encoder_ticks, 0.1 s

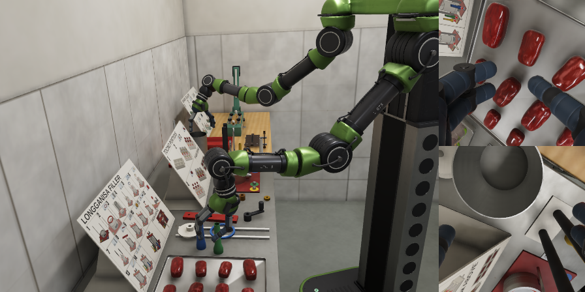R joints 48 44 57 35 -82 118, 572 -675 991, -1 0 -100, -97 -25 1, 111, tips 0 -64 147, 12 64 147, -12 64 148. L joints 0 37 63 0 -111 0, 726 221 938, 48 0 -88, -88 0 -48, 29, tips 0 24 146, 12 -22 147, -12 -22 147. Torso joints 687. Base. Camera 871 1117 1567, -20 -91 -36, -97 23 -5
2597,2553,2694,2449,1112,3392,111,0,-64,147,12,64,147,-12,64,148,2049,2465,2761,2048,789,2047,29,0,24,146,12,-22,147,-12,-22,147,687,0,0,2048

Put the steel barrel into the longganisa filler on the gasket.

2596,2601,2606,2405,1230,3494,111,0,-67,146,12,66,146,-12,66,147,2049,2465,2761,2048,789,2047,29,0,24,146,12,-23,147,-12,-23,147,687,0,0,2048
